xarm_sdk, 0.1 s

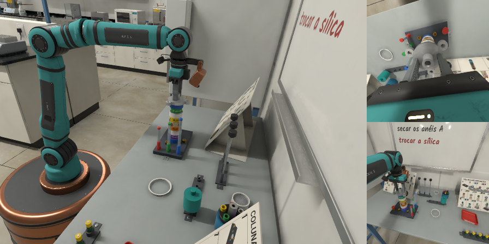R 700 0 244, 0 0 -100, 7 100 0, 45. Camera 855 -831 588, -12 87 -49, 98 18 7
arm.set_servo_cartesian([699.6, 0.1, 244.0, -179.9, 0.2, 175.9])
arm.set_gripper_position(348)

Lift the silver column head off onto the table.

arm.set_servo_cartesian([699.6, 0.2, 244.0, -179.9, 0.2, 175.9])
arm.set_gripper_position(155)
